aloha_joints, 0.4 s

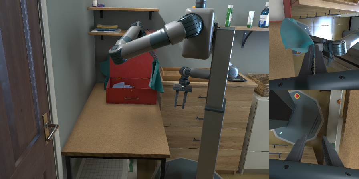R joints -39 4 -36 133 -11 -89 -79, 129 -30 852, 5 19 -98, 95 30 11, 44. L joints 64 13 -67 117 102 -97 42, 334 -57 1185, -51 -22 -83, -72 -42 55, 4. Torso joints 928. Base. Camera -142 1571 1548, 34 -88 -34, -93 -37 2
[1.111, 0.234, -1.167, 2.039, 1.788, -1.695, 0.733, 0.03, -0.674, 0.075, -0.627, 2.316, -0.183, -1.561, -1.374, 0.34, 0.928, 0.000, 0.000, 0.000]

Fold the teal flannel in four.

[1.046, 0.295, -1.300, 2.113, 1.552, -1.699, 0.637, 0.00, -0.673, 0.075, -0.627, 2.316, -0.183, -1.561, -1.374, 0.34, 0.928, 0.000, 0.000, 0.000]
